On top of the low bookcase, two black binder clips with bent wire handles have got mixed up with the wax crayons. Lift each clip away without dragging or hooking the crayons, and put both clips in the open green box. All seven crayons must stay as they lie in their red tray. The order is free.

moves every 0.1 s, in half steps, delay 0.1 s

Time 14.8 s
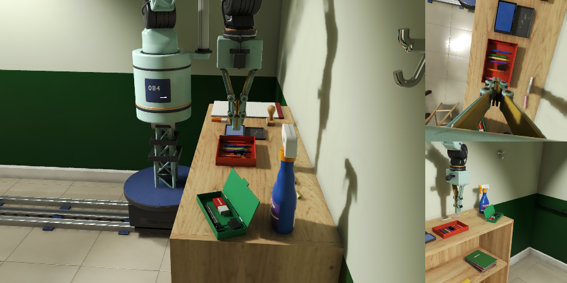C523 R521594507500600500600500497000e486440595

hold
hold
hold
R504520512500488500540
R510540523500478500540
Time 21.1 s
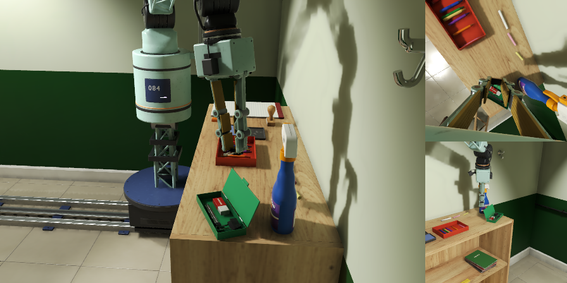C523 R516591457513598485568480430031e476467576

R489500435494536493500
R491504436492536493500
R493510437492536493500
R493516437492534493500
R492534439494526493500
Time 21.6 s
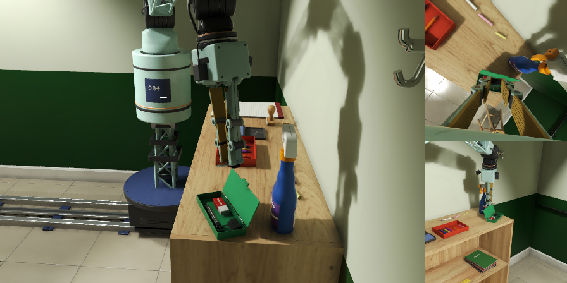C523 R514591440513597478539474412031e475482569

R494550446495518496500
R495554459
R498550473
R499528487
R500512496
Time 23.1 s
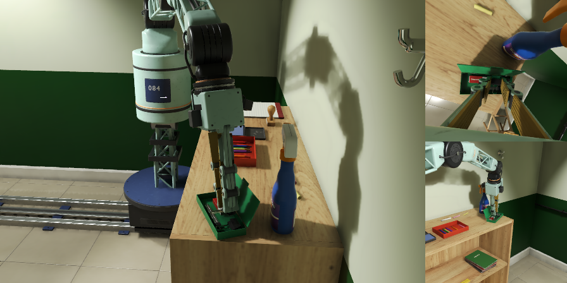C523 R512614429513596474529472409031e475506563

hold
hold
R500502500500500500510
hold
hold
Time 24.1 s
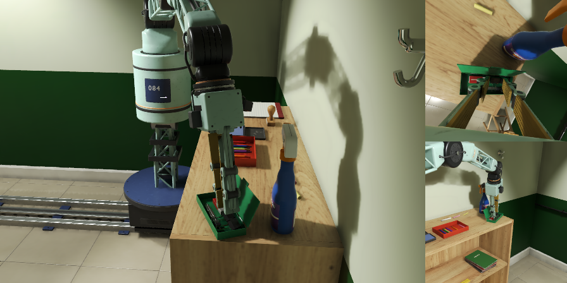C523 R512611429513596474529471409041e474503564

R501424509502482505500
R502426522506472507500
R504436538506468507500
R506456556505466509500
R507474574507464509500
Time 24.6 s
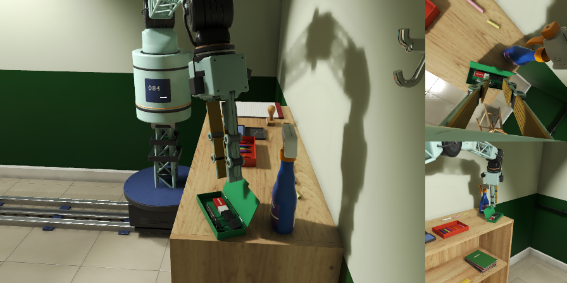C523 R513593435513597478549475417041e474487568

R507488580507464509500
R507496580509464510500
R508502581509464510500
R509508579510466508500
R507510580510466508500
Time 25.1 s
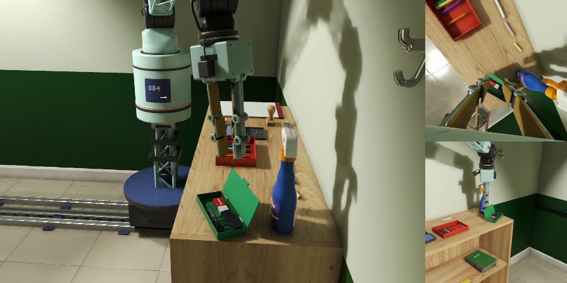C523 R515592457511598486576482437041e476466576

R507510580509464510500
R507514578509464510500
R508518577509466510500
R508520577511466511500
R507520578509464510500
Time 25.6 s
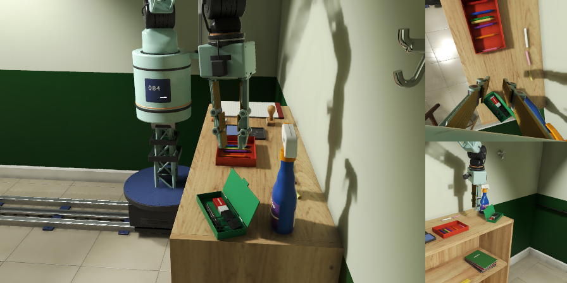C523 R517595478507600493593491464041e480454583

R506522576509464510500
R507528574509466510500
R509542568508476507500
R506546565505486504500
R504546549504494501500
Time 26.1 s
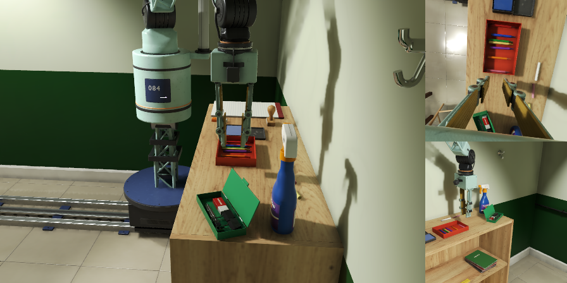C523 R519604497501600498600499492041e486449589

R502540533504498501500
R500524515
hold
hold
hold
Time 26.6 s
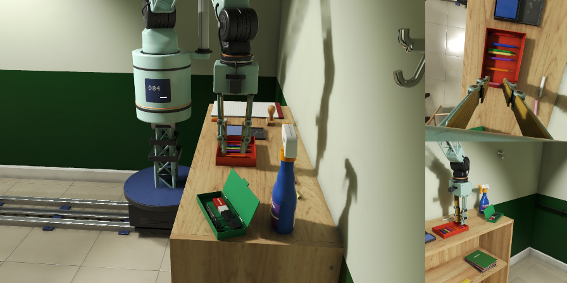C523 R519610503500600499600500493041e487450588

R501518498
R499532497
R500536496
R500522496
R500512496
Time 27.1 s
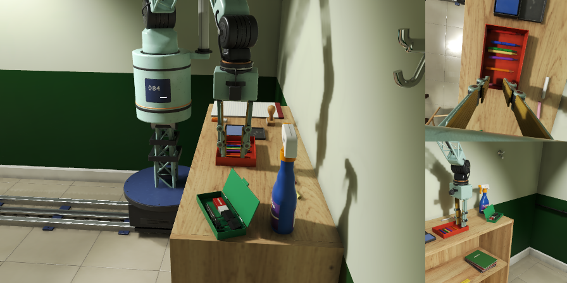C523 R519616503500600500600500493041e488455586

R499508497
R500504500
hold
R501500509
R501500518
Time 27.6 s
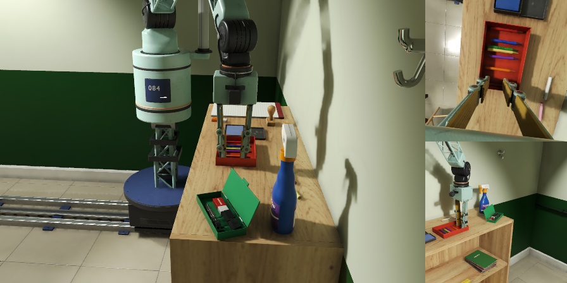C523 R519617502500600500600500493041e488455586

R502500516
hold
hold
hold
R499498497
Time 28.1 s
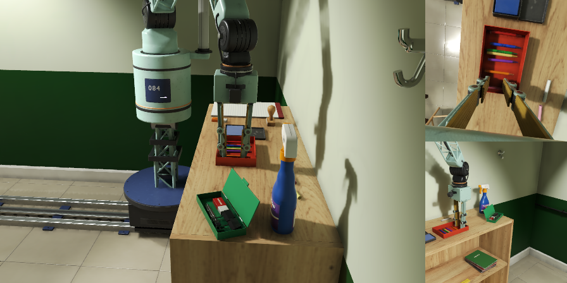C523 R519617505500600500600500493041e488454587

R500494496
R500494489
R500500485
R499508487
R498510495
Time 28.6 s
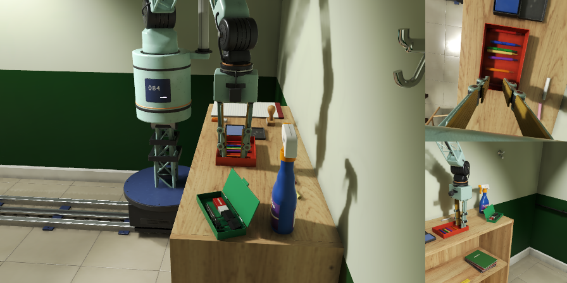C523 R519617502500600500600500493041e488455585

hold
hold
R500504506
R502504512
R502504516
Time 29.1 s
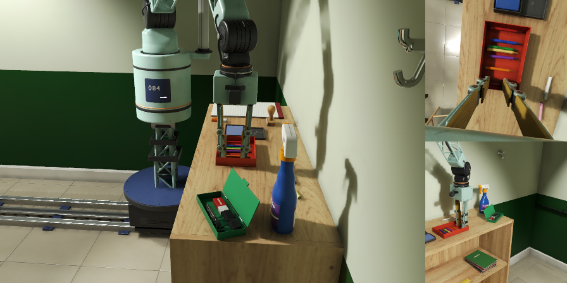C523 R519617503500600500600500493041e488455586

R500504515
R500502511
hold
hold
hold
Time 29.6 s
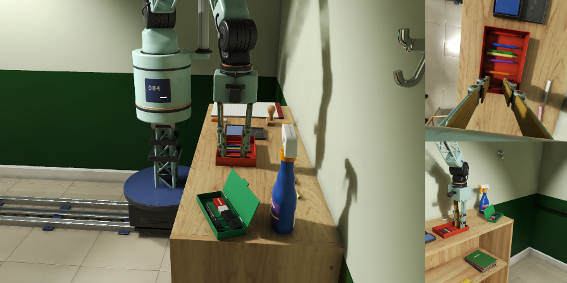C523 R519617505500600500600500493041e488453587

hold
R500498500
R501494498
R501494487
R497498480
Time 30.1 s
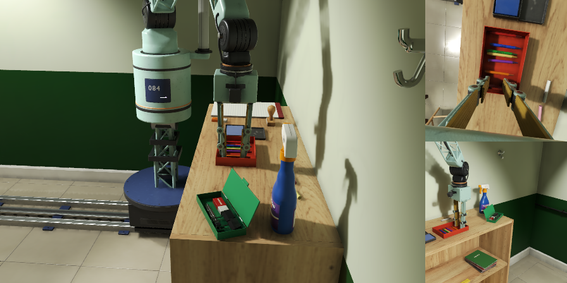C523 R519617505500600500600500493041e488453587

R498506484
R500508496
hold
hold
R502502512
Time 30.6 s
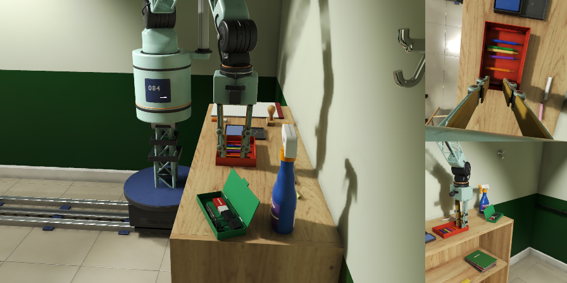C523 R519617502500600500600500493041e488455585

R501502524
R503504531
R501504529
R501502520
hold
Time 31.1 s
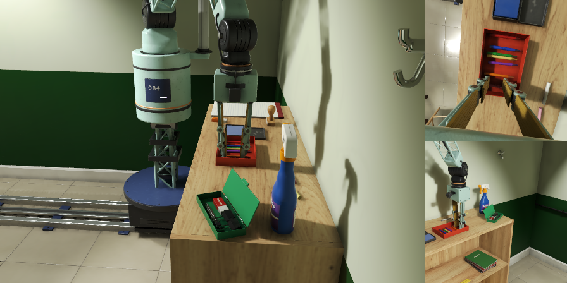C523 R519617508500600499600500493041e488451588

R501498498
R500494494
R499494476
R499498461
R498506467
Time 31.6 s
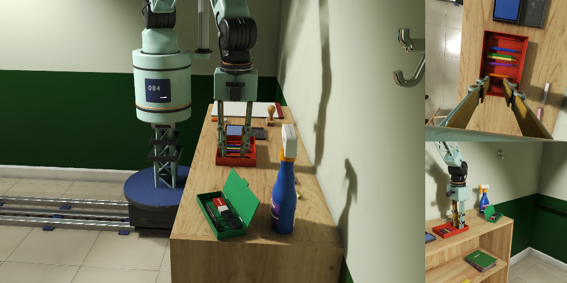C523 R519616505500600500600500493041e488454586

R499510487
hold
R499502502
R501502513
R502502527
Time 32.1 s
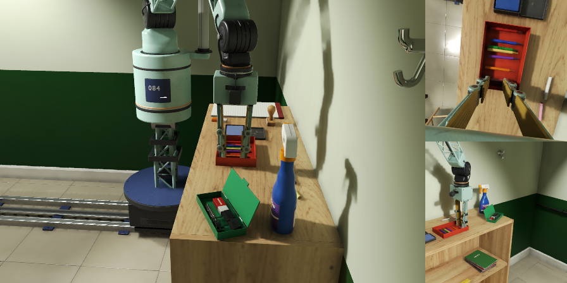C523 R519617502500600500600500493041e488455586

R503504536
R501504535
R503502531
R502502527
R500504515
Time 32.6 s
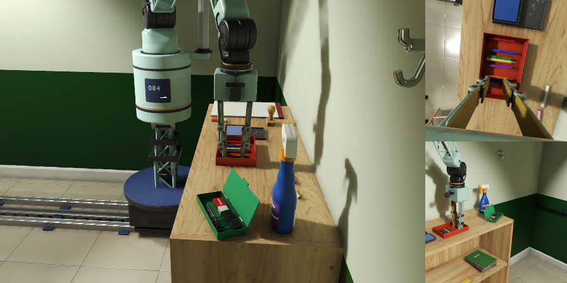C523 R520617511500600499600500493041e489449589

R500502506
R500496500
R501490509
R504492543
R505498573
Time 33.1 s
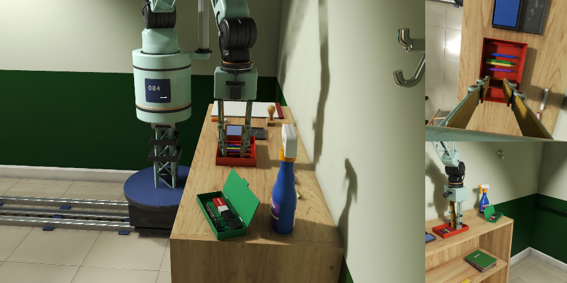C523 R520616513500600500600500493041e489447591

R503500557
hold
R500500500
hold
hold
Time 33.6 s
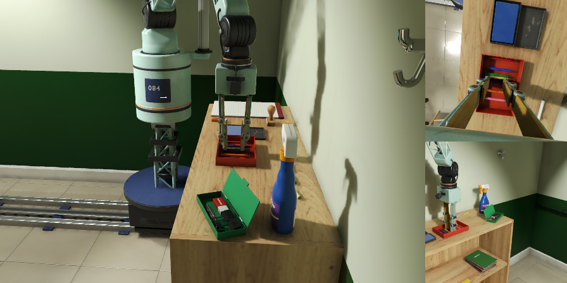C523 R520616523500600499600500493041e490443595

hold
R499506502
R499512502
hold
R501504498
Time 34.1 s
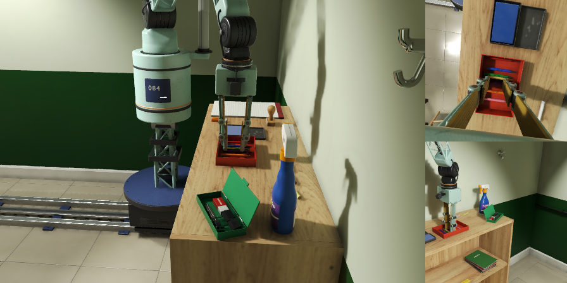C523 R520617523500600500600500493041e490444594

R501504492
R500504485
R499504482
R498504484
R499504491
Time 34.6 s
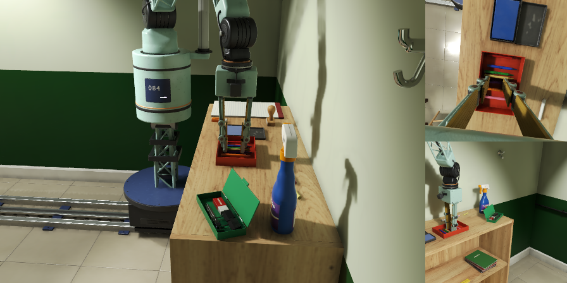C523 R520617520500600500600500493041e490445593

R500502496
R500498500
R499494504
R501492513
R502496522
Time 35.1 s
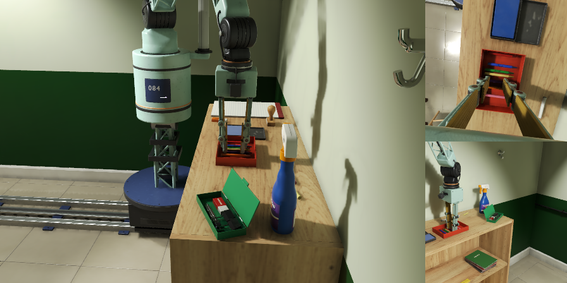C523 R520617520500600500600500493041e490444593

R501500518
hold
hold
R500506500
R499510502
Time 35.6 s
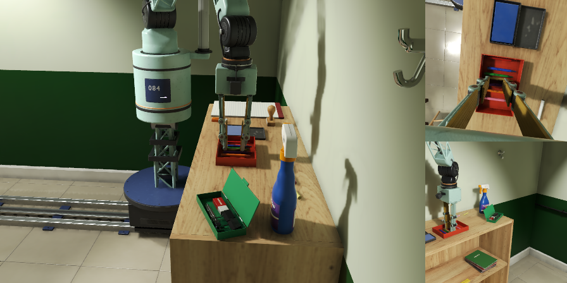C523 R521617523500600500600500493041e490443594

hold
R500502500
R501504487
R498504478
R499504482
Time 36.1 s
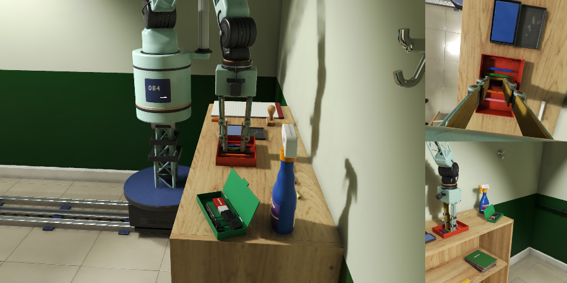C523 R520617521500600500600500493041e490445593

R499502493
R499498497
R499492493
R498490467
R497492438
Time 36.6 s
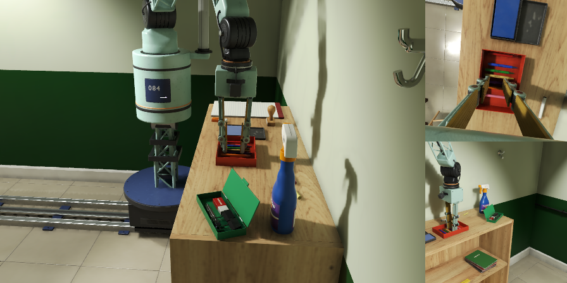C523 R520616519500600500600500493041e489446592

R495502431
R497506443
R500510468
R500512489
hold
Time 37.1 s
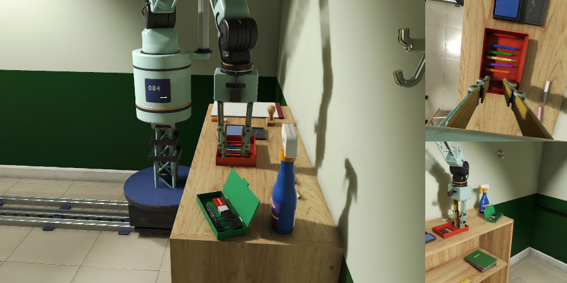C523 R519617505500600501600500493041e488454586

hold
R501502507
R500502515
R501504520
R501504518
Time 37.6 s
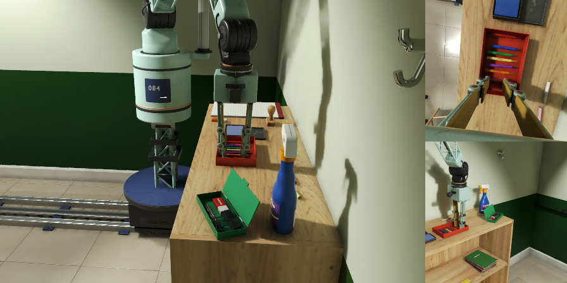C523 R519617507500600500600500493041e488452588

hold
R500502504
hold
hold
hold
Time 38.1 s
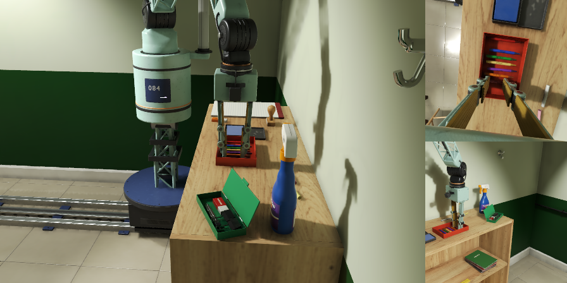C523 R520617509500600500600500493041e488451588

hold
hold
R500486500
R500468500
R497440501
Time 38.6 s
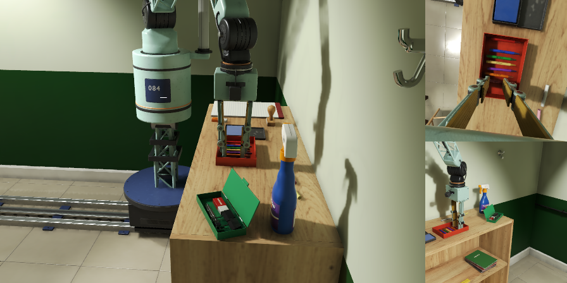C523 R519614509500600500600500493041e488449589

R492424503
R472418506
R446424511
R422442516
R411456518
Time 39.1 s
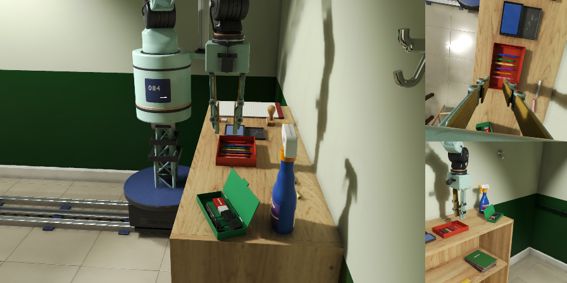C523 R509595511500600499600500493041e479434597

R408466519
R413468519
R429474515
R451482510
R475492503
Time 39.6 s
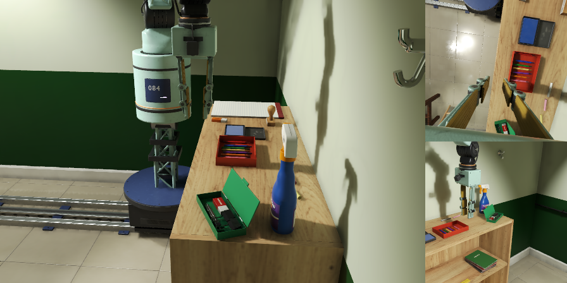C523 R489587516501600499600499493041e466424602

hold
hold
R500502500
hold
hold
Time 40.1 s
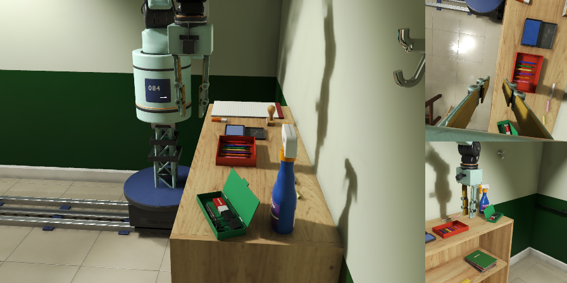C523 R488587516500600500600500493041e466424602

hold
hold
hold
hold
hold
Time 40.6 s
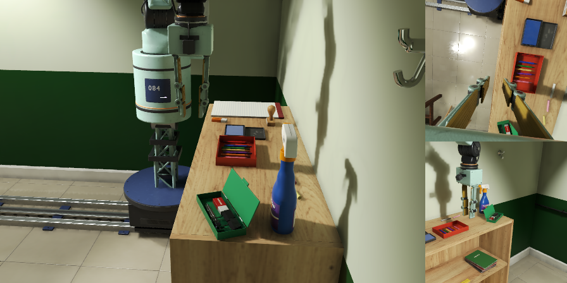C523 R488587516500600500600500493041e466424602

hold
hold
hold
hold
hold
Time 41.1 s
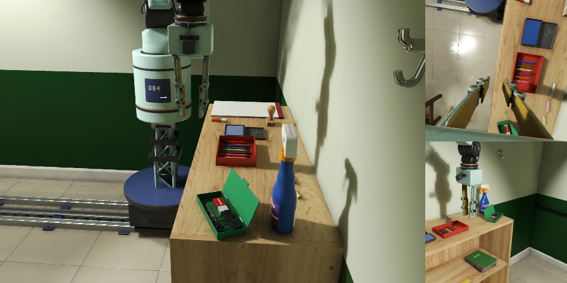C523 R488587516500600500600500493041e466424602

done
